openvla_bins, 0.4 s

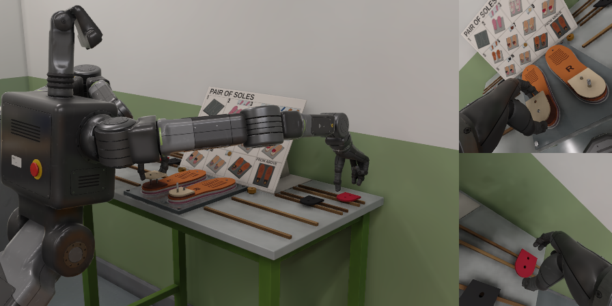R 348 90 1687, 0 96 27, 74 -18 65, 73, tips 15 3 124, 24 91 125, 6 91 126, -10 40 66, -21 39 60. L -236 62 1754, 2 97 26, -68 20 -70, 60, tips 15 -10 125, 24 -85 126, 7 -85 125, -10 -43 56, -22 -42 51. Base. Camera 582, -1 -97 -26

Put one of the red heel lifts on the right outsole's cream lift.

128 143 131 126 127 126 169 128 132 128 128 126 128 128 126 127 128 129 127 128 128 128 127 132 129 126 130 129 119 128 128 128 128 128 128 128 128 128 128 128 128 128 128 128 128 128 128
